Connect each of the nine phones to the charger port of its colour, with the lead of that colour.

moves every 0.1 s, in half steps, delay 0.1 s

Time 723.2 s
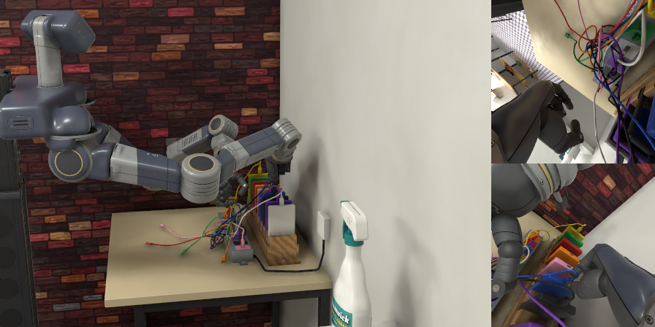C515 R518637708501599517489483598000t514539625i516553626m507545563r490543555l478541551e472605620 L493639683561544434575442532010t517471607i518435608m506457574r490460566l479461560e426638752

R501516498497504501500
R501516498496508503500
R498516499498510499500
R498518499500508496500
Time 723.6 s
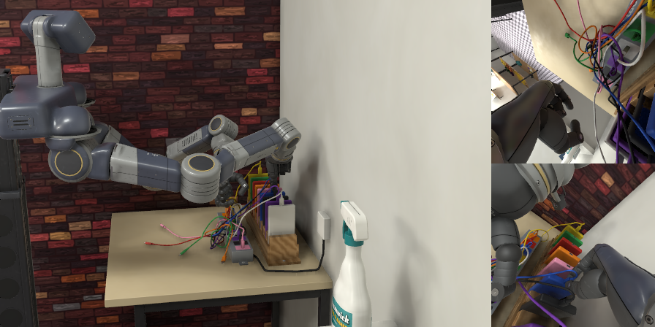C515 R518637708501599516492484598000t513539625i516553626m507545563r490543555l478541551e472604620 L493639683561544434575442532010t517471607i518435608m506457574r490460566l479461560e426638752

R499518497499504497500
R501518498497502501500
hold
hold
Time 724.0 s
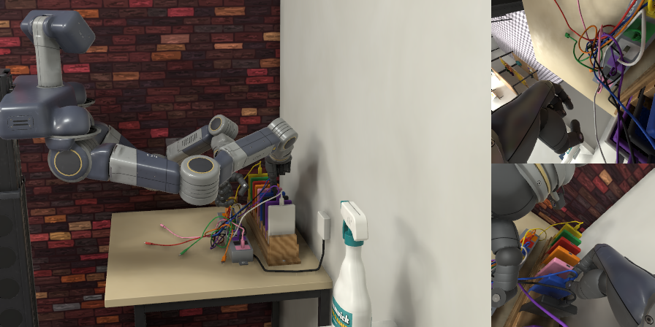C515 R518637708502599516495484599000t513539625i516553626m507545563r490543555l478541551e472605618 L493639683561544434575442532010t517471607i518435608m506457574r490460566l479461560e426638752

hold
R501512498t505529487i506470485r499499501l500500501
R499508497t504515494i503485493m500499505r500498504l501499503
R499504497t503498498i500503498m500501507r500498507l501498507
R499500497t502492500i498509499m500499510l500499505
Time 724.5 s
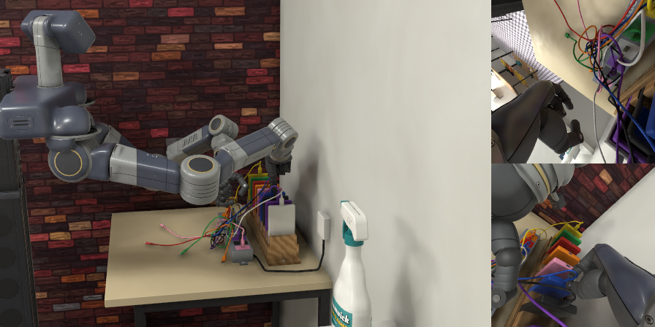C515 R518637708502599516495484599000t513539625i517554626m507544564r490542557l478541552e472605618 L494639683561544434575442532010t517471607i518435608m506457574r490460566l479461560e426638752

R498496499t502490500i498509499r500499503l500499503
Rt501491501i498508500m500500502r500500502l500500502
R496494498t501493500i500503500m500500501r500500502
Rr500500502
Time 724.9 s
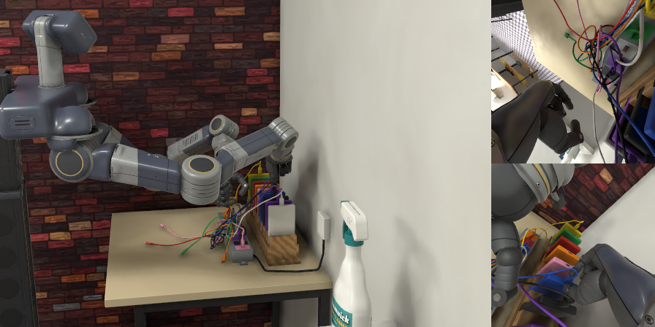C515 R519637708502599515495485599007t515531624i515563625m507544573r490541563l478539557e472605617 L494639683561544434575442532010t517471607i518435608m506457574r490460566l479461560e426638752

Ri500499501r500500502l501500501
Rt500499500i500499500
Ri500499500r500499501
Rt499500501r500499501l500500501
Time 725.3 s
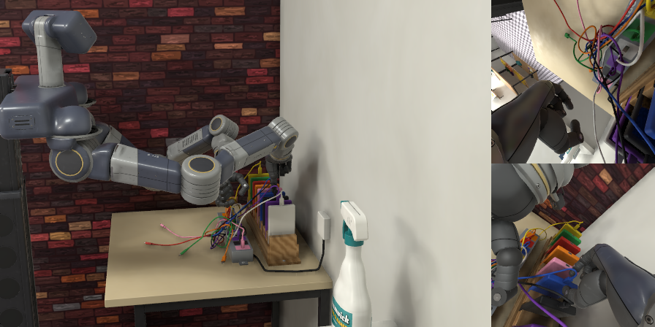C515 R518636707502599516495485599010t516528624i515563626m507544574r490541565l479539559e472605617 L494639683561544434575442532010t517471607i518435608m506457574r490460566l479461560e426638752

R496494500t499501500 L498494499
R496480500e501480503 L498482499e501482498
R498462499t500501500e500462504 L497464501e501464498
R498450499t500501500e502452505 L496452500e501454498
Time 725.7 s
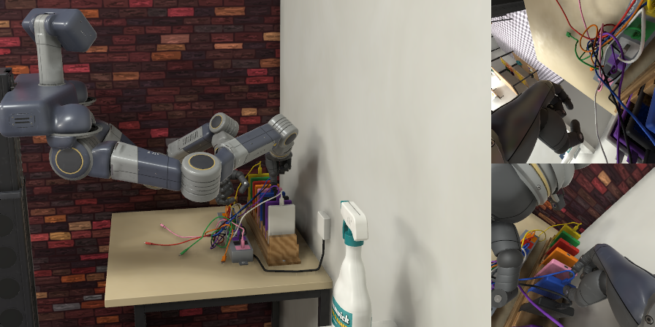C515 R518633707502599516495485599009t515529624i516563625m507544574r490540566l479539560e472603617 L494636683561544434575442532010t517471607i518435608m506457574r490460566l479461560e426637752

R496446500e502452505 L496446500e504452500
R496454500t500501500e502456505 L498452499e504454500
R498460499t500501500e500460504 L500460500e503458499
R498466499e500464504 L498466499e498462499
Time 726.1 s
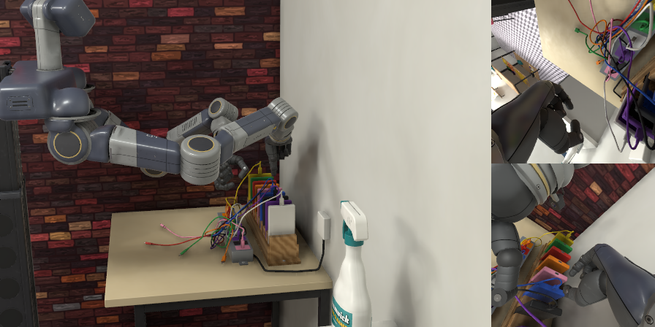C515 R518623707502599516495485599008t515530624i516563625m507544574r490540566l479539560e472593617 L494625683561544434575442532010t517471607i518435608m506457574r490460566l479461560e427627752

R498476499e500472504 L497476501e496470500
Re500488504
hold
hold
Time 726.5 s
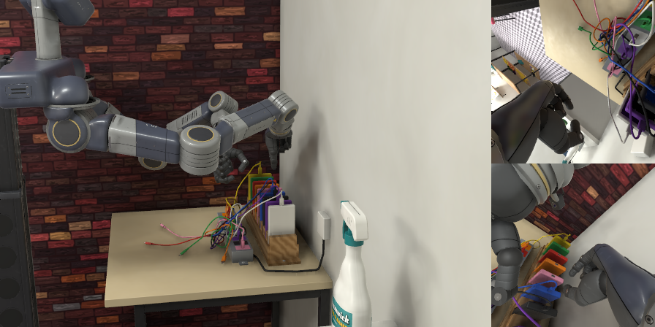C515 R518619707502599516495485599007t515531624i516563625m507544574r490540566l479539560e472587617 L494622683561544434575442532010t517471607i518435608m506457574r490460566l479461560e426621752

hold
hold
B500500504
B500500518
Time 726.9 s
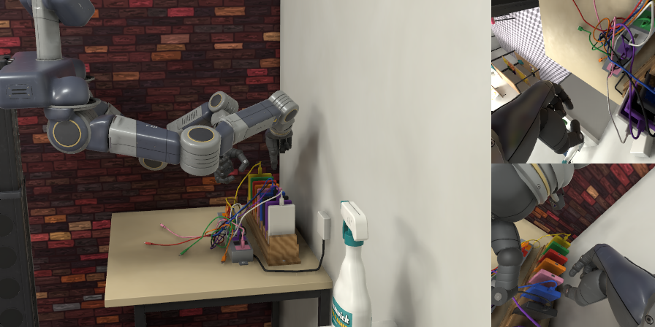C515 R518619707502599516495485599007t515531624i516563625m507544574r490540566l479539560e472587617 L494622683561544434575442532010t517471607i518435608m506457574r490460566l479461560e426621752

B500500536
R496498505 B500500548
B500500550
R496498503500500500500 B500500542
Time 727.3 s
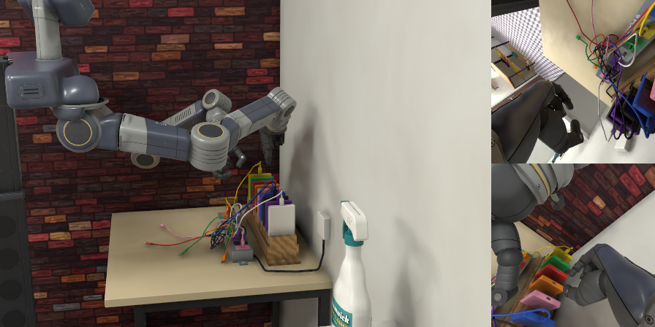C515 R513619724500599516484484597007t515531624i516563625m507544574r490540566l479539560e476587627 L492622697568544442571442540010t517471607i518435608m506457574r490460566l479461560e418621757

B500500525
hold
hold
hold
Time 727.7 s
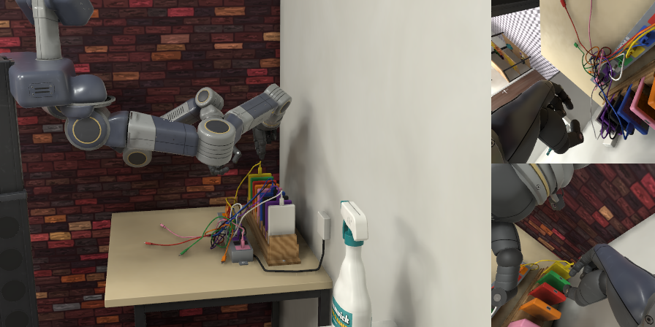C515 R510619734499599516478485596007t515531624i516563625m507544574r490540566l479539560e480587637 L490621706572543446568442545010t517471607i518435608m506457574r490460566l479461560e411621762

hold
hold
hold
hold
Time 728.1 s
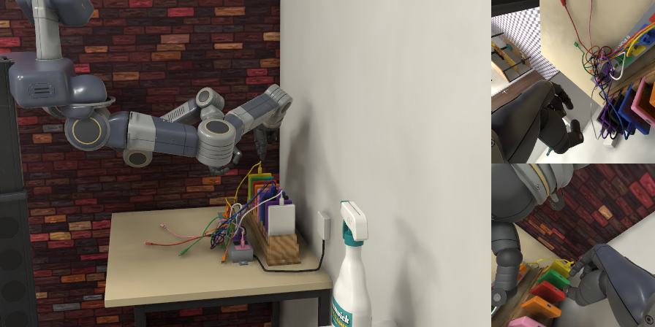C515 R510619733499599516478484596007t515531624i516563625m507544574r490540566l479539560e479587636 L490622705572544446568442544010t517471607i518435608m506457574r490460566l479461560e411621761

hold
hold
Le503508484
Le507516468
